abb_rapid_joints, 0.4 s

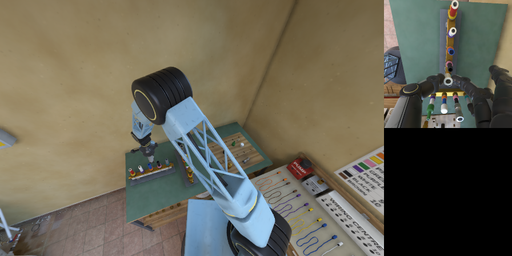R joints -51 44 0 104 -3 30 33, 483 522 278, 4 1 -100, 93 37 5, 11, tips 0 -18 176, 30 100 173, 0 16 177, -30 100 174. Torso joints 732. Base. Head 3 47. Camera 20 208 1103, 68 4 -73, 5 -100 0
MoveAbsJ [-51.3,44.1,0.4,103.6,-3.5,30.1,32.9], vmax, fine, tool0;
g_MoveTo 11.2;
Set_thumb [0.0,-18.5,175.6];
Set_index [30.3,100.4,173.3];
Set_middle [0.0,16.0,177.5];
Set_ring [-30.3,99.7,173.8];
Set_torso [732.4];
Set_base [0.0,0.0,0.0];
Set_head [3.1,47.0];

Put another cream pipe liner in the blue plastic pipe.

MoveAbsJ [-54.2,51.5,0.2,96.7,-3.0,29.3,35.3], vmax, fine, tool0;
g_MoveTo 0.0;
Set_thumb [0.0,-13.7,173.9];
Set_index [30.3,100.2,173.4];
Set_middle [0.0,9.0,174.8];
Set_ring [-30.3,100.3,174.0];
